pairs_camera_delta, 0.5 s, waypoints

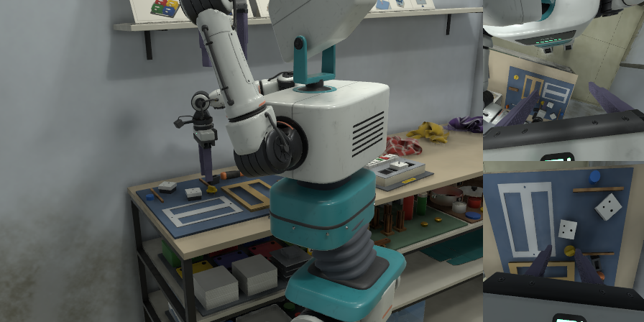R -121 48 1631, 5 95 30, -29 -28 92, 59. L -40 -256 1176, 3 95 31, -61 26 -75, 128. Base. Camera 634, -4 -95 -31

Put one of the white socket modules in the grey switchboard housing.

R: position x=-48 y=+18 z=-3 rotation rx=+0.4 ry=+0.7 rz=+0.8 | L: position x=+0 y=+0 z=+0 rotation rx=+0.0 ry=+0.0 rz=-0.1 | base forward=+0 left=+0 turn_left=+0.0
